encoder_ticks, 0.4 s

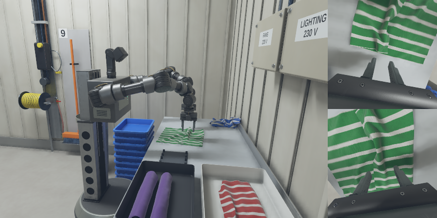R joints 107 -3 -119 68 -68 27 76, 596 -36 62, 0 0 -100, 100 -6 0, 63. L joints 107 22 -114 86 -62 22 67, 590 150 77, 0 -21 -98, -100 1 0, 35. Torso joints 624. Base. Camera 609 -1401 558, -13 96 -25, 99 14 1
3264,2011,695,2825,1276,2351,2910,63,3271,2296,751,3027,1340,2303,2810,35,624,0,0,2048

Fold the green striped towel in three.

3263,1985,694,2794,1271,2364,2907,63,3271,2296,751,3027,1340,2303,2809,35,624,0,0,2048
